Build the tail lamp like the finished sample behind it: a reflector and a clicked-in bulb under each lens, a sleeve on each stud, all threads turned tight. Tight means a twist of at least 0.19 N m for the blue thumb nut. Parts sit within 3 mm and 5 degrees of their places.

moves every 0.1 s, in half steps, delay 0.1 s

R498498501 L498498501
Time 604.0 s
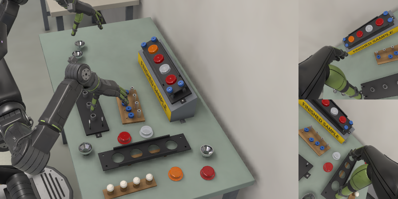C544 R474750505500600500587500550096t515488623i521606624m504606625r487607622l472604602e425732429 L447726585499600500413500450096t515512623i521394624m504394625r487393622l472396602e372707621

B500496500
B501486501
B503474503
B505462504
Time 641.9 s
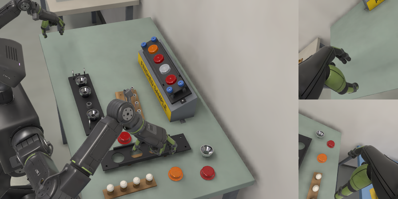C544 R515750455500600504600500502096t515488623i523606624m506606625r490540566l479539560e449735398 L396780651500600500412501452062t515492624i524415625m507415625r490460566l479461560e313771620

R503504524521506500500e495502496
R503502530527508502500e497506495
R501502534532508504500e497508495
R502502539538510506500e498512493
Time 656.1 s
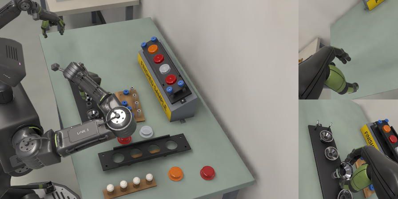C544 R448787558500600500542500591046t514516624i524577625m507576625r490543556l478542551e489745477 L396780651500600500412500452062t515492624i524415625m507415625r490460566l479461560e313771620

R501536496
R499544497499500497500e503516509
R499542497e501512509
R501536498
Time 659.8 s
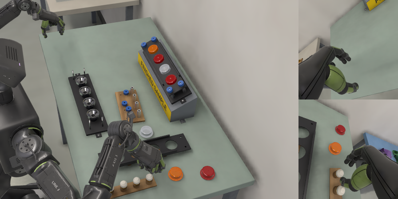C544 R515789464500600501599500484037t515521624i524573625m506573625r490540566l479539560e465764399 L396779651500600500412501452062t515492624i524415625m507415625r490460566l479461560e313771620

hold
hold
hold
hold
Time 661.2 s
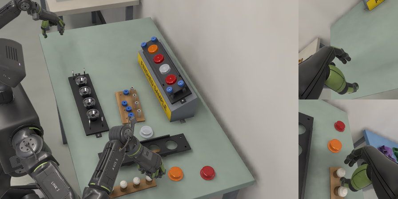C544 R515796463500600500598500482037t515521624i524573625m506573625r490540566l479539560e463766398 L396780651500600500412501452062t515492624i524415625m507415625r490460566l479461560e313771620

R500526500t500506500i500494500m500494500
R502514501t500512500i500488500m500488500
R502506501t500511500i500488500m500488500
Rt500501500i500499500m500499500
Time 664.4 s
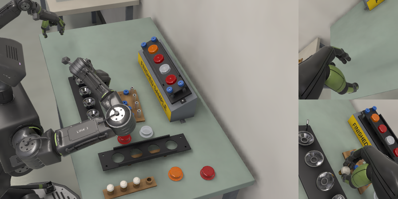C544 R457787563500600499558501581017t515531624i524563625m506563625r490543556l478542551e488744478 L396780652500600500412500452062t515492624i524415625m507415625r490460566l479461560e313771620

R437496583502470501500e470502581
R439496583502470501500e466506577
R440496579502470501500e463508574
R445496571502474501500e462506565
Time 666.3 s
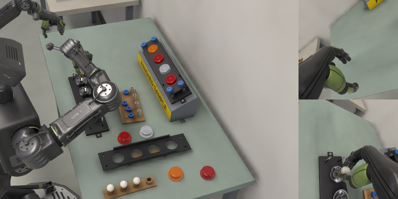C544 R435787593500600500525500597017t515531624i524563625m506563625r490543556l478542551e475743506 L396780652500600500412500452062t515492624i524415625m507415625r490460566l479461560e313771620

R499542496503500497500
R499544497
R499538497
R501530498501500498500
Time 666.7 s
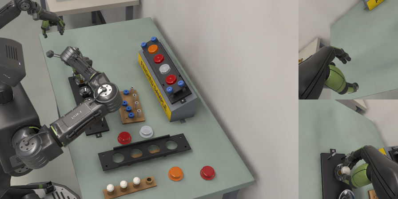C544 R435795593501600501525499597017t515531624i524563625m506563625r490543556l478542551e475745506 L396780651500600500412500452062t515492624i524415625m507415625r490460566l479461560e313771620

R501516498
hold
Rt501515495m500494498
hold
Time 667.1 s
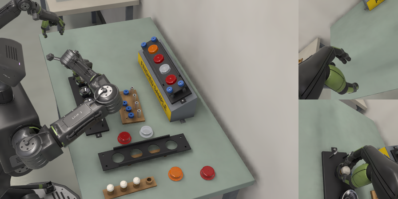C544 R435798593502600502525498597017t515531624i524563625m506563625r490543556l478542551e476747507 L396780651500600500412501452062t515492624i524415625m507415625r490460566l479461560e313771620

Rt500512496i499494498m500495498
R501498496t500504499i500498499m500498499
R501494496t500499500i500501500m500501500
R501492498t500497500i500503500m500503500
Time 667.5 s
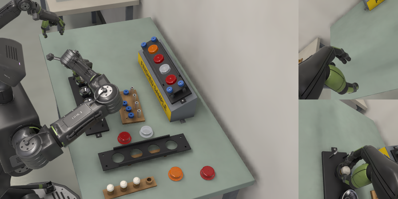C544 R435798593502600501525498597018t514530624i524563625m506564625r490543556l478542551e476747507 L396780652500600500412500452062t515492624i524415625m507415625r490460566l479461560e313771620

R501488498t500495500i500505500m500505500
R502476494t501493500i500507500m500506500r500500503l500499504
R506466489500502500500t501494500i500506500m500506500r500499503l500499503
R521462469500512500500t500496500r500498507l501498505
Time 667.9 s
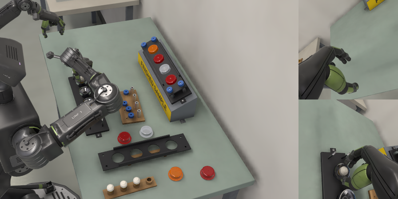C544 R436794592502600501526498597031t515524624i524570625m506570625r490542557l478541553e476746507 L396780652500600500412500452062t515492624i524415625m507415625r490460566l479461560e313771620

R539466443499522502500i500502500r500499504l500500503e519470456
R551478426499530502500l500501503
R556490419500536500500r500500502l500500502
R556496417500538500500
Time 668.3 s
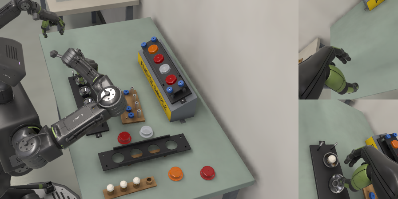C544 R444789580501600501542499591036t515521624i524573625m506572625r490541562l478541557e480741497 L396780651500600500412500452062t515492624i524415625m507415625r490460566l479461560e313771620

R558496418499536502500r500500502
R558498418499536502500r500500502l501500501e517486434
R558498420497536501500
R556496419497538501500l501500501
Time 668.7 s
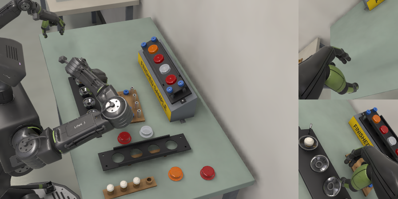C544 R457789563501600501566499575037t515521624i524573625m506572625r490541565l478540558e485739482 L396780651500600500412500452062t515492624i524415625m507415625r490460566l479461560e313771620

R556498417497538501500r500500501l500499501
R558498418498536499500l500499501
R558496418500536500500
R558496418500536500500e502500429
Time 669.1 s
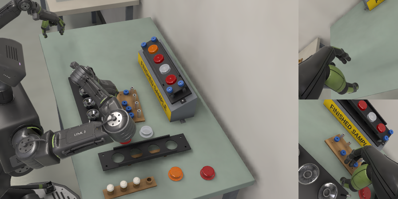C544 R469788545500600500584500554037t515521624i524573625m506572625r490541566l478539560e488738467 L396780651500600500412500452062t515492624i524415625m507415625r490460566l479461560e313771620

R556498417497536501500e498500430
R556498417497536501500e497506432
R558496418498538499500e495510431
R558494418500538500500e493514432
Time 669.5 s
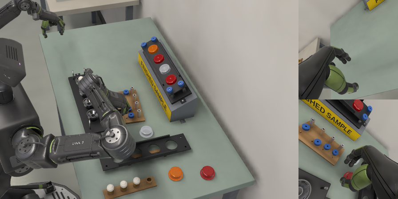C544 R481788527499600500596501529037t515521624i524573625m506572625r490541566l478539560e488740451 L396780651500600500412501452062t515492624i524415625m507415625r490460566l479461560e313771620

R556496417500536500500e488514433
R551498416498536499500
R546498412498536499500
R541500406498536499500
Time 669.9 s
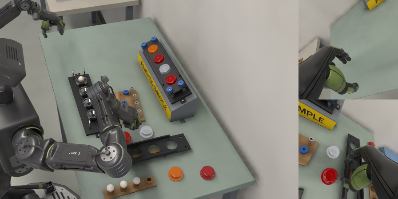C544 R493787509499600500600501502037t515521624i524573625m506572625r490541566l478539560e486743436 L396780651500600500412501452062t515492624i524415625m507415625r490460566l479461560e313771620

R535502400500538500500
R527502397501538498500
R521502395499536497500
R517504396498536499500e461528433
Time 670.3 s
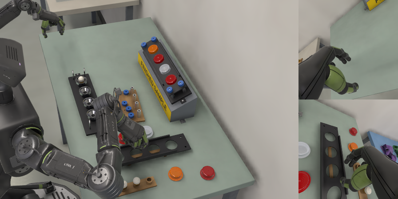C544 R500788485500600501596500471037t515521624i524573625m506572625r490541566l478539560e478751416 L396780651500600500412501452062t515492624i524415625m507415625r490460566l479461560e313771620

R516504398497536501500
R514504406498534499500
R513504414500530500500e457518452
R512502432500524500500e460500462
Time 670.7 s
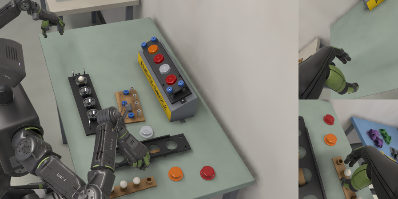C544 R503789467500600501587500450037t515521624i524573625m506572625r490541566l478539560e471756407 L396780651500600500412501452062t515492624i524415625m507415625r490460566l479461560e313771620

R509500453500516500500e473500479
R506500475498508499500e487500489
hold
hold
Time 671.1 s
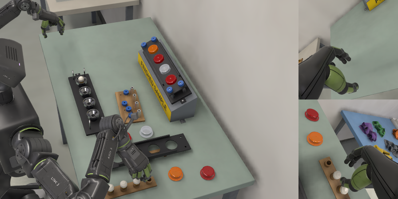C544 R504789458500600501581500441037t515521624i524573625m506572625r490541566l478539560e465757400 L396779651500600500412501452062t515492624i524415625m507415625r490460566l479461560e313771620

hold
R500500500
hold
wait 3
R499514504
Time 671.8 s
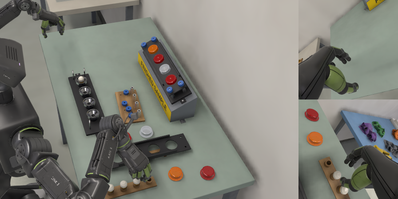C544 R504789458500600500581500442037t515521624i524573625m506572625r490541566l478539560e465757400 L396780651500600500412501452062t515492624i524415625m507415625r490460566l479461560e313771620

R496528505
R496538505499502502500
R497540503
R499534502500500500500
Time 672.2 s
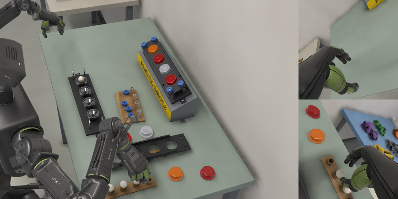C544 R503795459499600500581500441037t515521624i524573625m506572625r490541566l478539560e465758400 L396780651500600500412501452062t515492624i524415625m507415625r490460566l479461560e313771620

R500526500t500505500i500495500m500495500
R500516500t500511500i500489500m500489500
Rt500511500i500489500m500489500
Rt500502500i500498500m501500500
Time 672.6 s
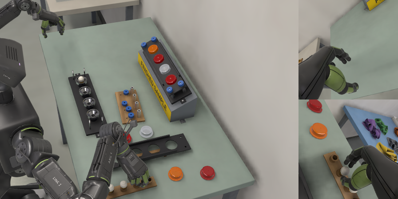C544 R503801459500600500581500441027t515526624i524567625m506567625r490541566l478539560e465760400 L396780651500600500412501452062t515492624i524415625m507415625r490460566l479461560e313771620

R501500498t501504499i499499500m500499499r500500499l501500499
Rt501511497i499497499m500495498r500500497l501500497
Rt502515495i499493497m499492497
R502496501r500500497l501500497
